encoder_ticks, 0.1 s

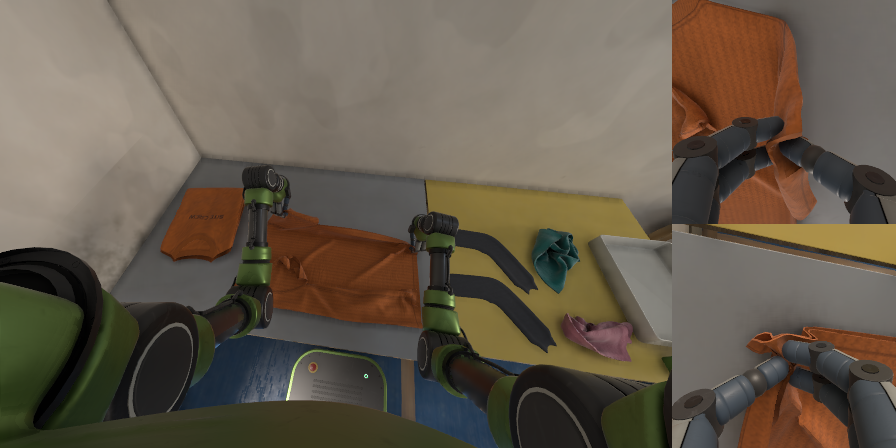R joints 3 10 92 12 -67 161, 584 -225 45, -5 -2 -100, -96 -27 5, 0, tips 0 -5 140, 12 7 144, -12 9 145. L joints 9 17 98 12 -80 161, 609 280 140, -5 1 -100, 98 -21 -5, 0, tips 0 5 140, 12 -8 144, -12 -9 144. Torso joints 660. Base. Head 8 56. Camera 105 10 853, 55 8 -83, 14 -99 0
2077,2162,3094,2180,1289,3877,0,0,-5,140,12,7,144,-12,9,145,2145,2244,3165,2189,1138,3880,0,0,5,140,12,-8,144,-12,-9,144,660,0,0,2048,2140,2685

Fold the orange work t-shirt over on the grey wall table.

2077,2149,3119,2180,1283,3878,0,0,14,129,12,-10,135,-12,-10,135,2155,2197,3243,2199,1105,3874,0,0,-13,129,12,9,135,-12,9,135,660,0,0,2048,2140,2685
